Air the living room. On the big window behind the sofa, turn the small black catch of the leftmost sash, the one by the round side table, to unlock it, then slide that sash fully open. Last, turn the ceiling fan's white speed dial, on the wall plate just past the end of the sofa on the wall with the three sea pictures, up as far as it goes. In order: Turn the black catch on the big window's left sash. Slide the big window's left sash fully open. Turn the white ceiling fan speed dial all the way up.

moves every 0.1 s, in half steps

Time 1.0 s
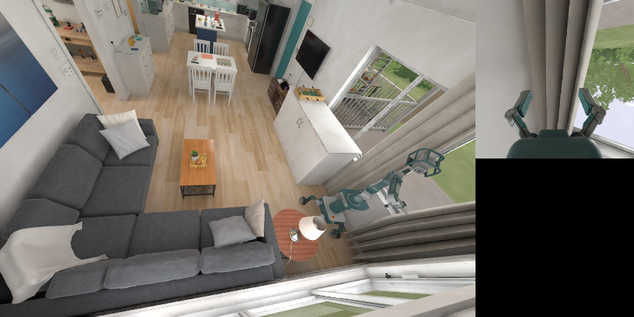C551 R944782380588536468532505595070

R498498501
B503499501
B511495503
B522491506
R496498500 B534486509
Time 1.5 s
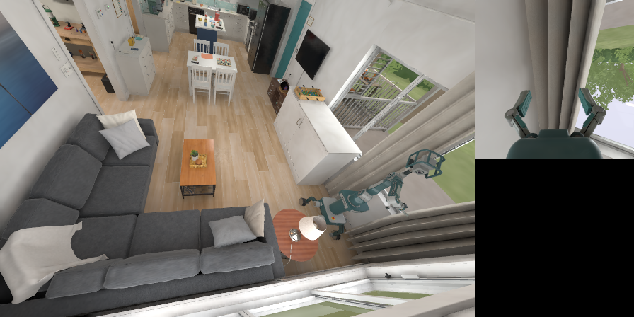C551 R943782374588536469531505595070

B543482511
B550479513
B556477515
B560476516
B561475516
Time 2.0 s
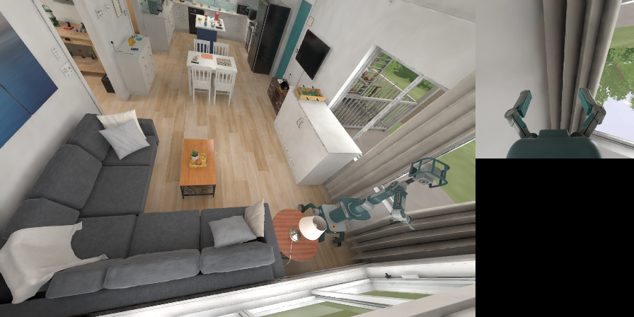C551 R935782345590536474526505596070

B560476516
B557477515
B552479514
B545482513
B536485510
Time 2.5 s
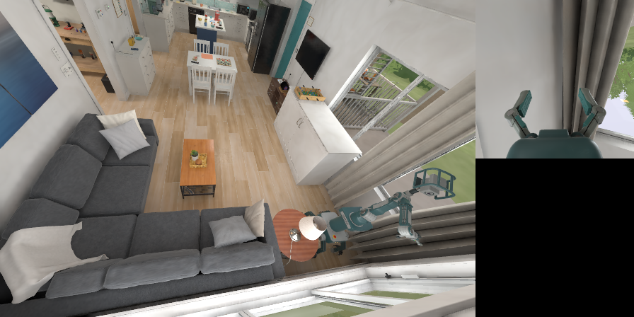C551 R929783316591535479521505598070

B527489507
B516493504
hold
hold
hold
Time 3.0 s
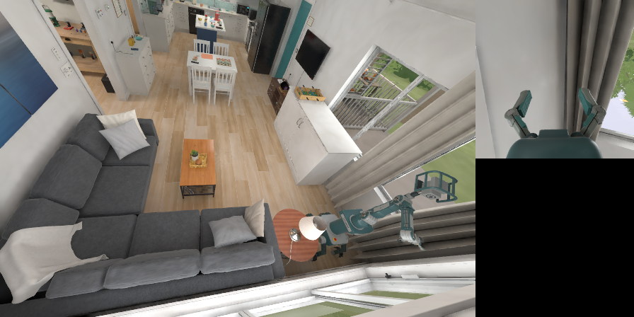C551 R928782310591536480520505598070

hold
hold
R488514492499506496460
R474534482495514493460
R459554473494524490460
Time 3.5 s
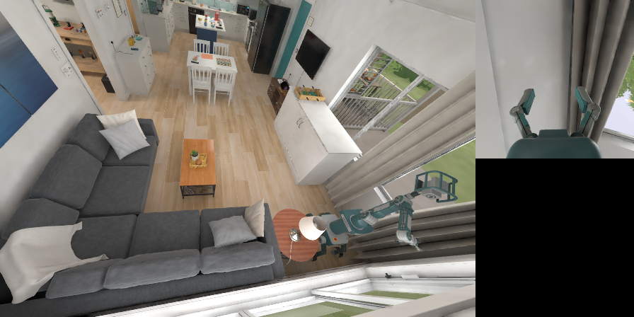C551 R925788307591532473527507596055

R450570466490530487460
R443582460490534485460
R441586459488536485473
R439586460488538485500
R439588460490540487500
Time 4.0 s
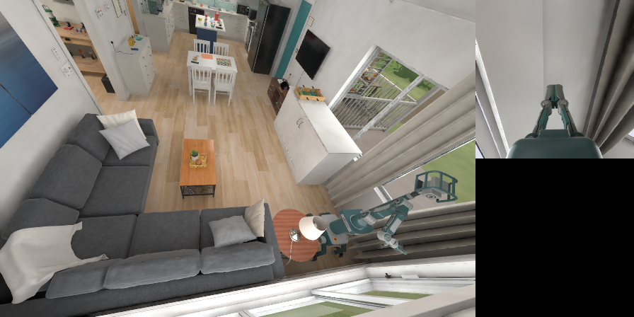C551 R910811296580515442557509581000

R439590460490542487500
R442590461491544488500
R443590460493544488500
R447592458496544489500
R450594455496544491500
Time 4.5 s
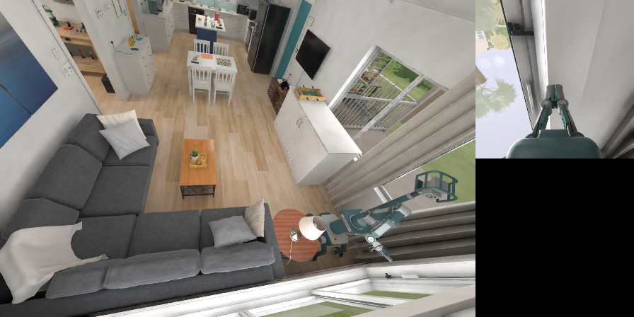C551 R895836285552502415585506552000

R456592455498542490500
R466584457501538491500
R476570460500532496500
R486552469501524497500
R494534479501516497500
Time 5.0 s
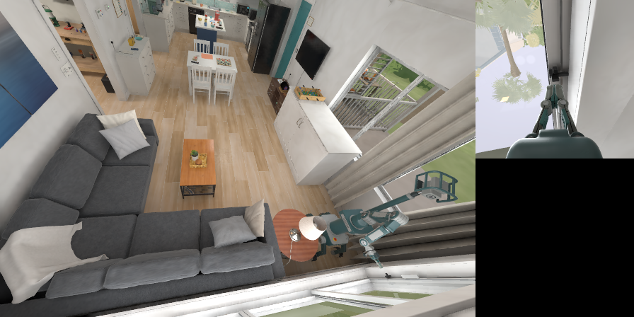C551 R887855274526500403597500526000

R497516488499510498500
R500504496500504500500
hold
hold
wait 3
R501494502
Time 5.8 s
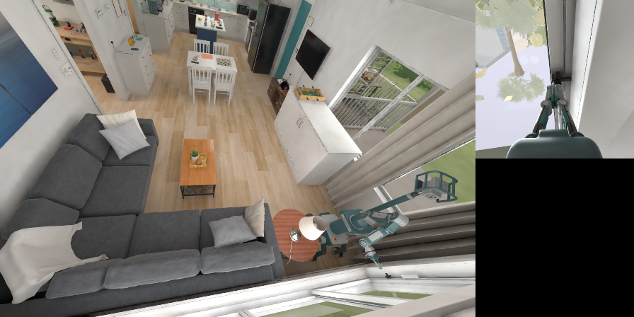C551 R887857273523500403597500523000

R501494504
hold
hold
hold
R502494482
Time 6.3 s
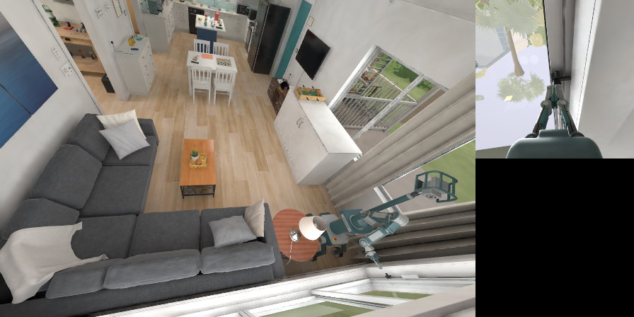C551 R887856273523500403597500523000

R503494464
R506494461
R505496470
R504492477
R503488481
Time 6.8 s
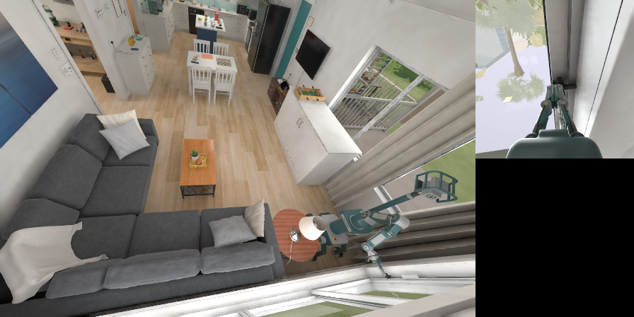C551 R888855264523500403597500523000

R500480489
R501474497
R503470503
R508472503
R510476503
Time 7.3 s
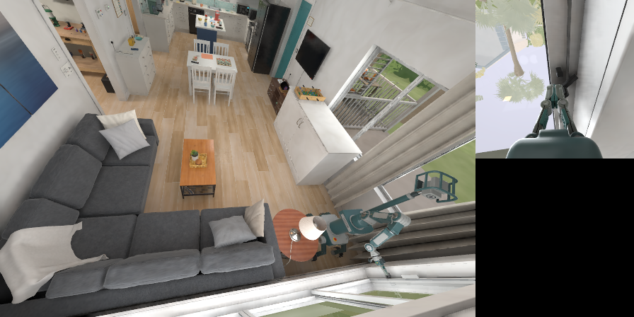C551 R890849263523500403597500523000

R510480505
R512482504
R512486504
hold
hold
hold
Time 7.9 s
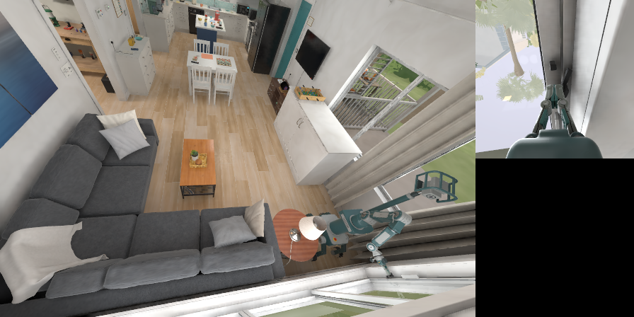C551 R892847263523500403597500523000

R492490518
R485482534
R486456531
R494432517500500500530
R500414504
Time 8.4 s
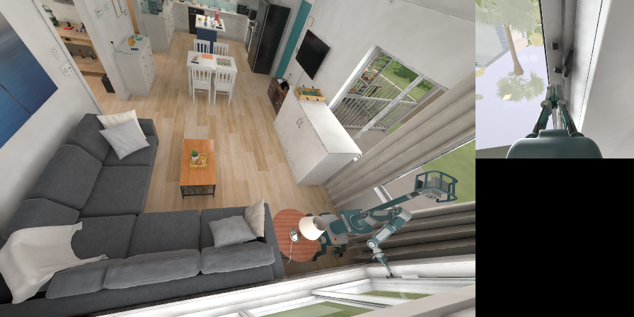C551 R889839269523500403597500523000

R500404496
R501408491
R501418491
R502438493
R500458496
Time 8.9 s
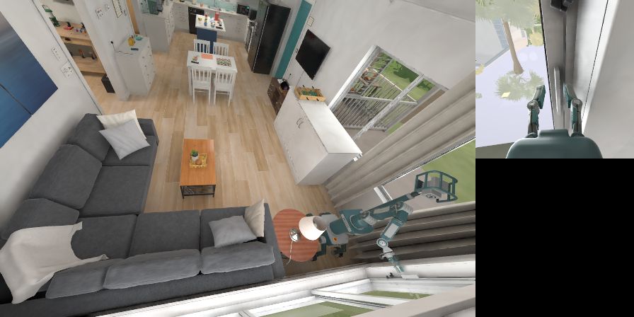C551 R890817267523500403597500523030

R499478498
R500490500
R501496502498500501500
hold
hold
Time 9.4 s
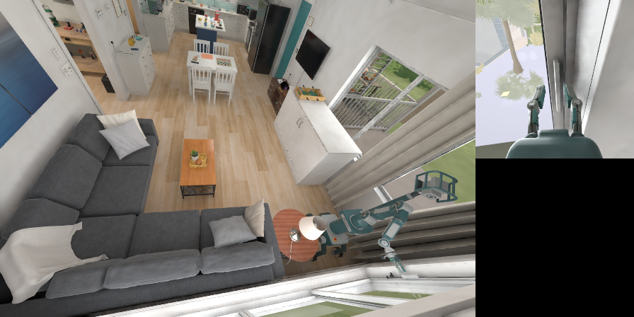C551 R890814266523500403597500523030

hold
R503498486
R505498470
R506498465
R501498470
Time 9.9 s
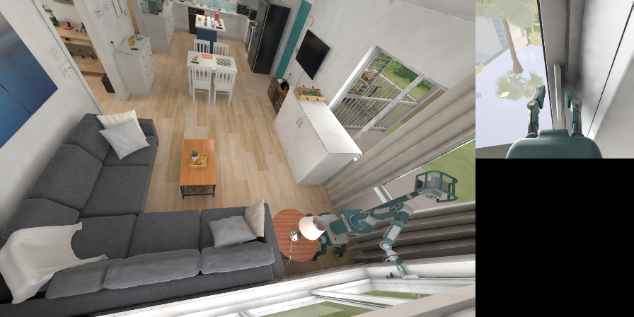C551 R891814260523500403597500523030

R490498480
R473498491
R452496497500504500500
R425496495500508500500
R398498493500510500500
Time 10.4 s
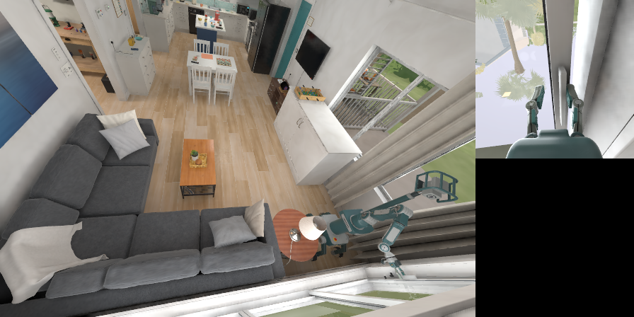C551 R882814257522500402598500522033

R380498489500512500500
R372498490499516498506
R372498490500518500500
R374498491500518500500
R374498491500520500500
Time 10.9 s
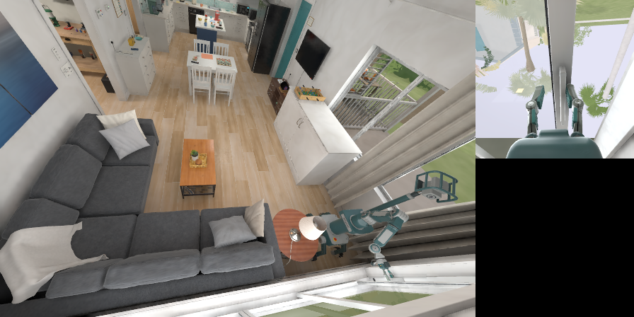C551 R851814253510500400600500510032

R374498491500520500500
R374498491500522500500
R375500493499522498500
R377500493499522498500
R375500493500524500500
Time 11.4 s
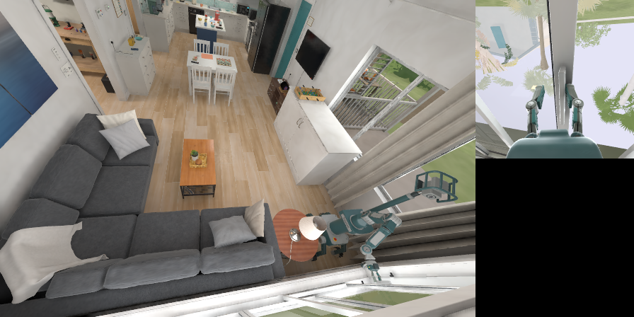C551 R822814250494500400600500494033

R374500491500524500500
R375500493500526500500
R377500493500526500500
R377500493500526500500
R377502493499526498500
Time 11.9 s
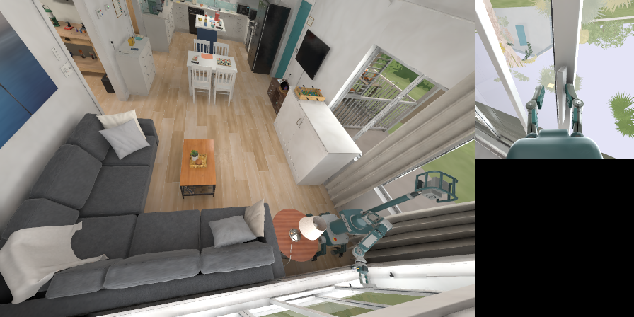C551 R791814246474500403597500474032

R384502494500524500500
R397502495500522500500
R420502499500518500500
R442502501500512500500
R456502502500508500500
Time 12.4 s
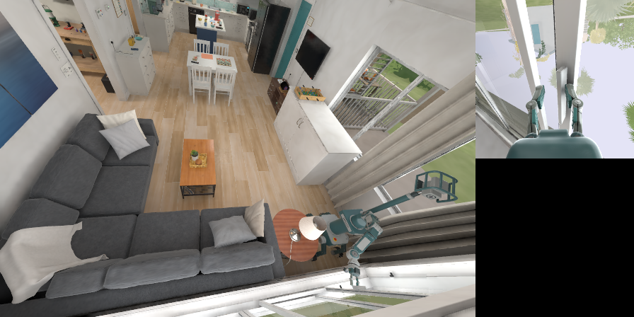C551 R772814244462500407593500462032

R460502503500508500500
R462502502
R467502502502506499500
R476502505
R483502505
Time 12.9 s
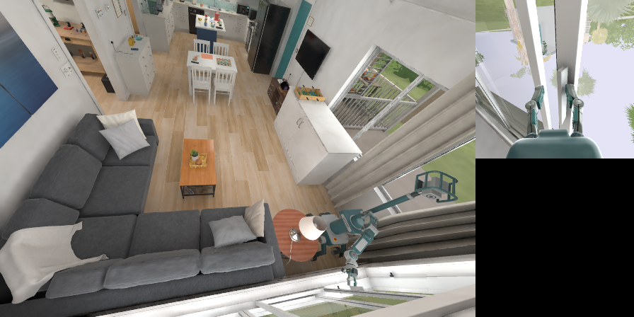C551 R767814243461500408592500461033

hold
hold
R496502527
R508502553500506500537
R520498572503504501500
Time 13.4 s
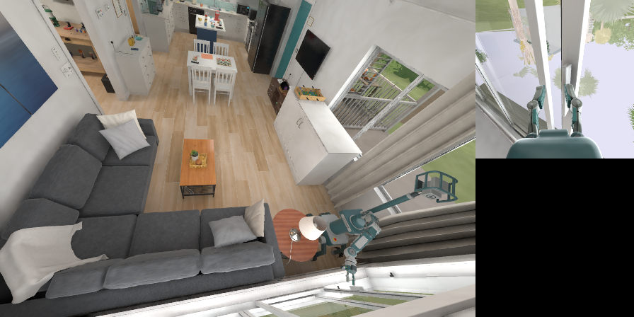C551 R768815250459500409591500459032

R531494578507498502500
R535490594518492508500
R539488609529488512500
R544486622534484517500
R547488625536482516500
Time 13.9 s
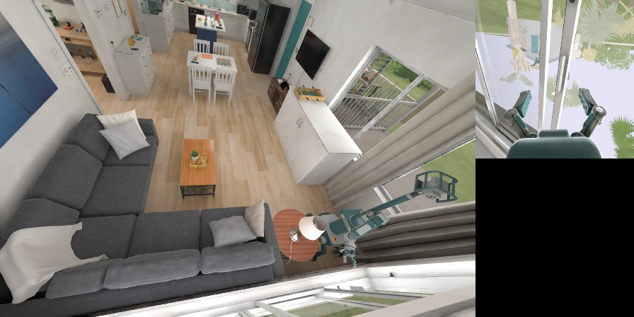C551 R777813278466516407593518469070

R548490627536482516500
R550492627536484516500
R551492630536484516500
R552492626536484516500
R552494626536484516500
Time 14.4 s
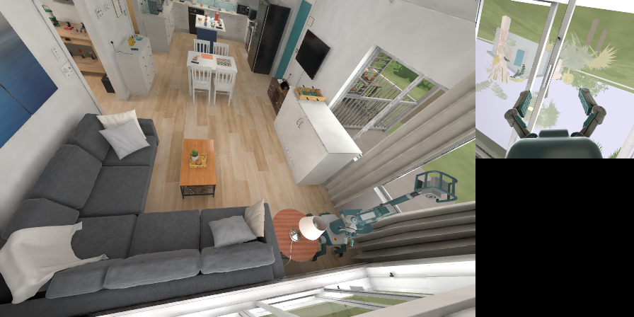C551 R790812311474540412592539491070

R552494626537484513500
R551494628537486513500
R551492628537486513500
R552492628539488512500
R552492628539488512500
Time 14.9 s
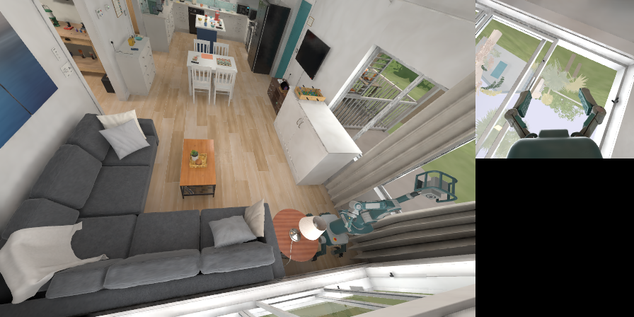C551 R803811345477564427585550517070

R552492628539490511500
R551490630539490511500
R551488628540490510500
R550488627540492508500
R552488628540494508500
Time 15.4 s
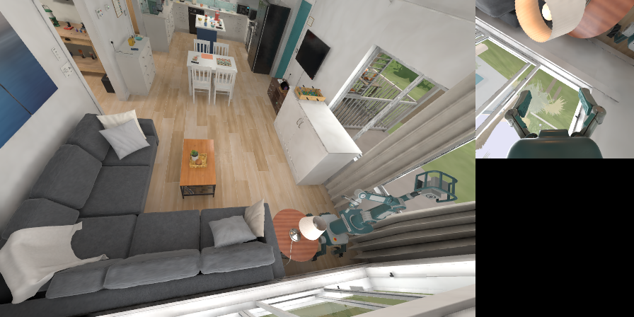C551 R815809379474583451578548540070

R553486630542494507500
R552484628543494507500
R554484625543494505500
R554484625542494503500
R556482626544494502500
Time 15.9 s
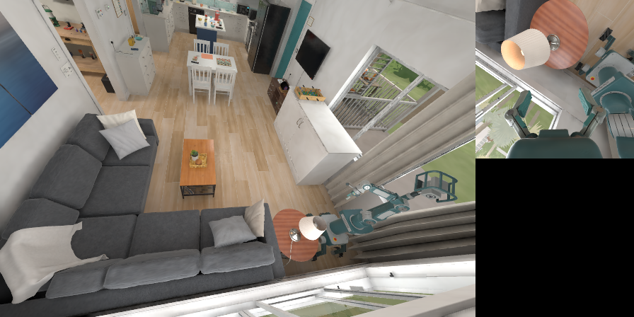C551 R829806413471594482572534560070

R555480624545494500500
R556482622544492498500
R554484614542492497500
R548484599537494496500
R536486574529496497500
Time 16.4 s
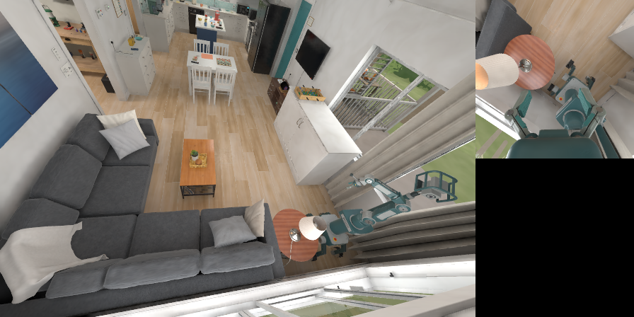C551 R842802442472595514568509573070

R524490551521496498500
R514494525512498497500
R505498507
R500498500
hold
hold
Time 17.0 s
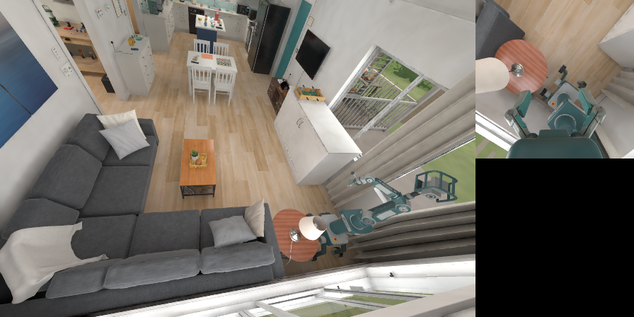C551 R844801447473594520567503574070

hold
R499498498
hold
R499498498
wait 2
B498500501
B492500506
B483499512
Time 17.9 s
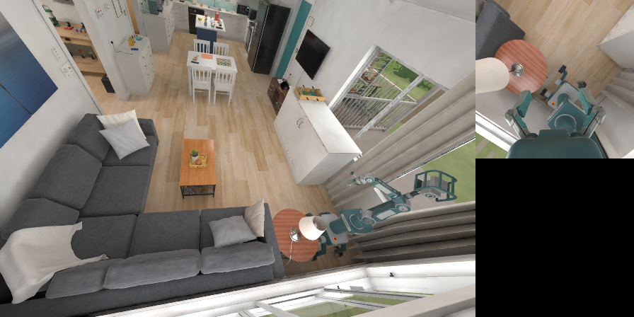C551 R843801448472594520566503575070

B474497518
B466496524
B459494530
B452493534
B446493539
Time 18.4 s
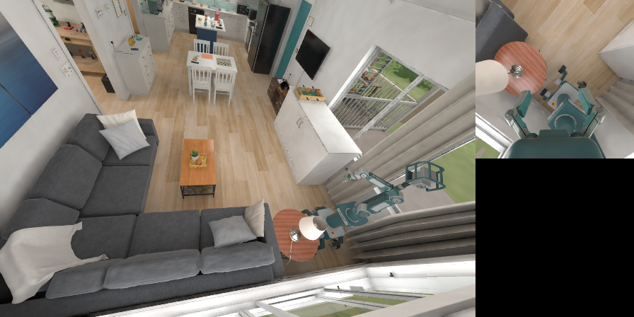C551 R832801459470594517558503581070

R497500499 B441492543
B436491546
B433490548
B431490550
B430490551
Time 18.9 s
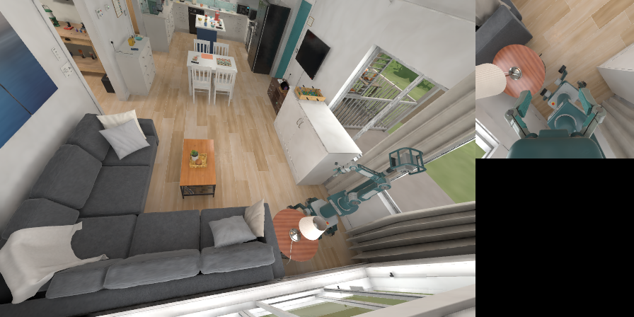C551 R811801475468594512543503590070

B430490551
B432490550
B434490548
B437491545
B441492543
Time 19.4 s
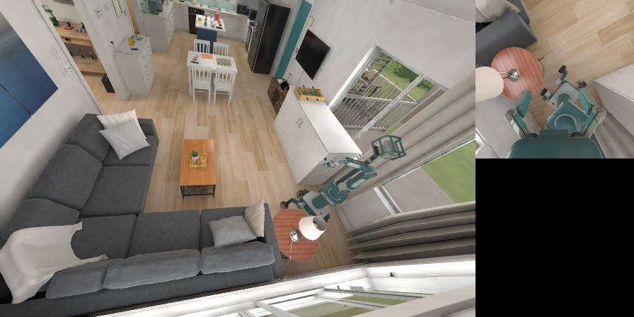C551 R786801488466594506526503597070

B447493539
B454494534
B461495528
B468496523
B476497517
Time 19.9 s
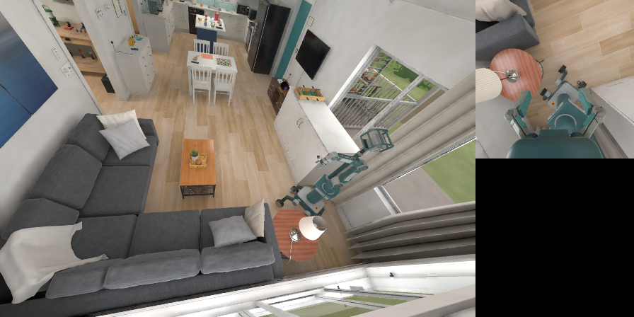C551 R770801493466594502515503599070

B485499511
B494500505
B498500501
B496500500
B492500500
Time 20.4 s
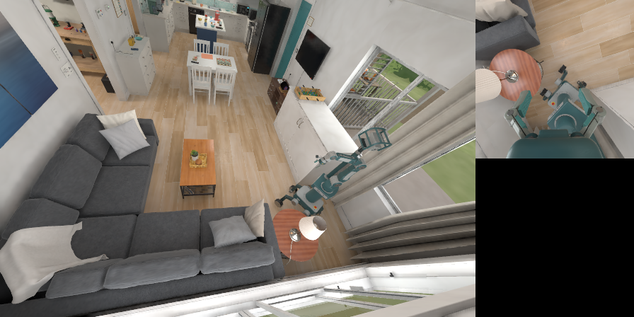C551 R768801494466594501513503599070

B488500500
B484500501
B481501501
B478501501
B475501501
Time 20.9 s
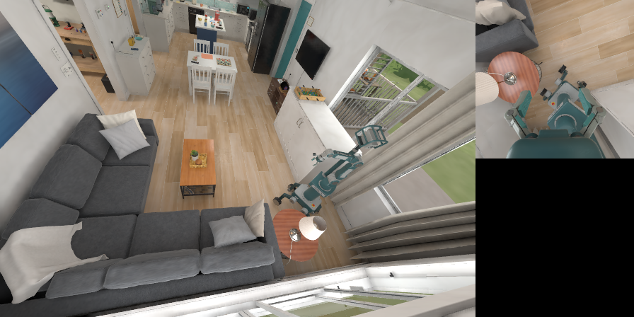C551 R761801501466594501513503599070

B471501501
B467501502
B464501502
B461501502
B459501502
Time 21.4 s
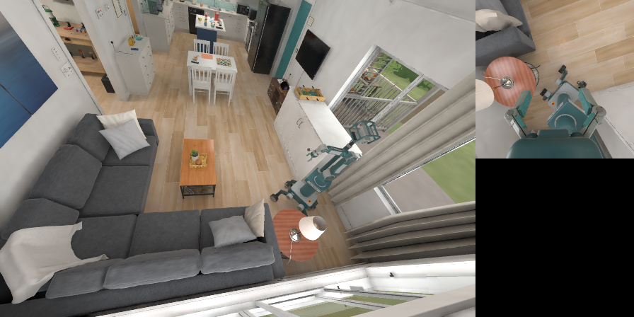C551 R749801515466594501512503599070

B456501502
B452501502
B450501502
B447501503
B445501503
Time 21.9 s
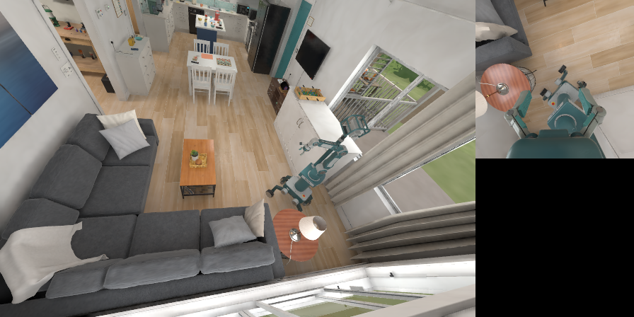C551 R732801535466594501511503599070

B442502503
B440502503
B438502503
B435501503
B433501503
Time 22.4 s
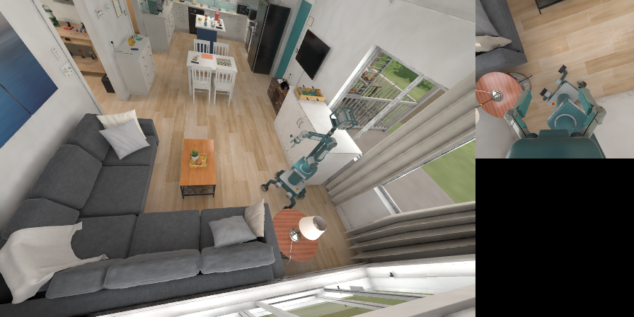C551 R710801559466594500510504599070

B432501503
B431502503
B429502504
B428502504
B426502504
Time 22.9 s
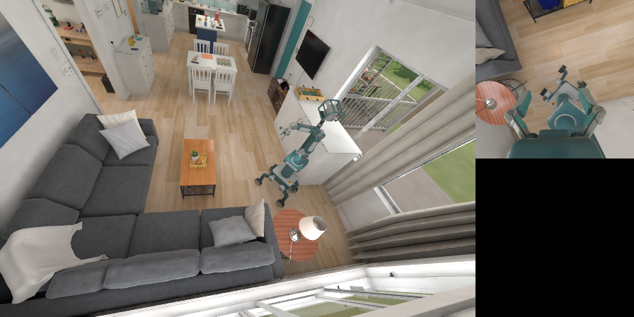C551 R685801587466594500509503600070

B426502503
B425502503
B425502504
B424502504
B423502504
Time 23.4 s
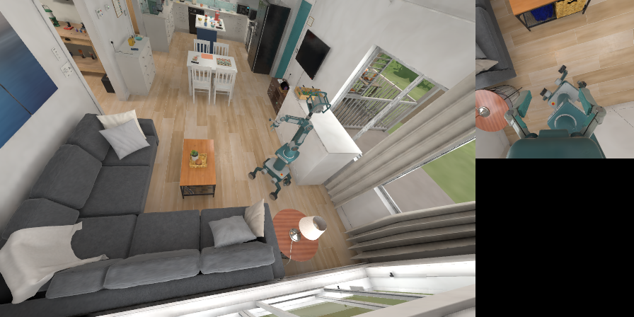C551 R658801616466594499508503600070

B423502504
B423502504
B424502503
B424501503
B424501504
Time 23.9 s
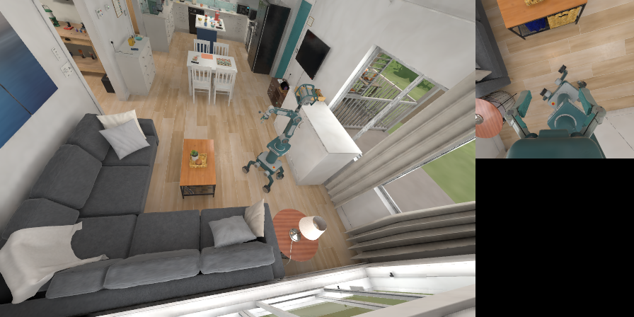C551 R629801645466594499506504600070

B425502504
B426502504
B427502504
B427502503
B428502503
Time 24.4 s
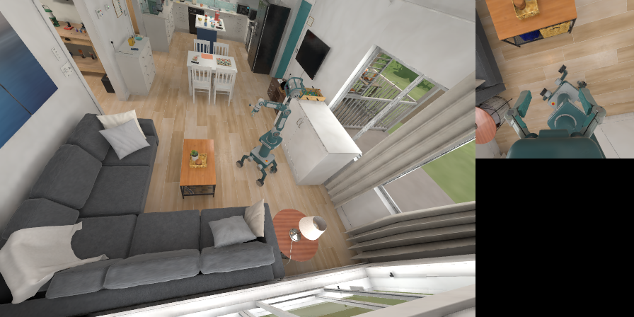C551 R602801673466594498505503600070

B430502503
B432502504
B434502504
B436501503
B437501503
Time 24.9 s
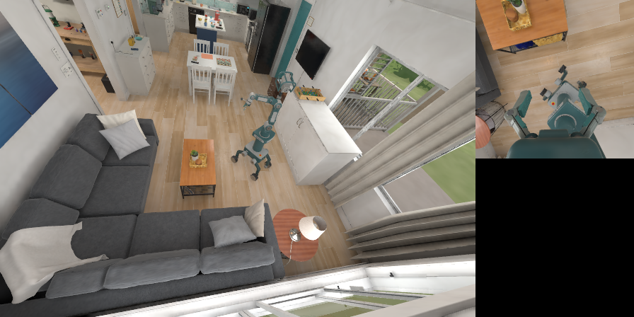C551 R577801697466594498504504600070

B439501503
B442502503
B445502502
B447501502
B450501503
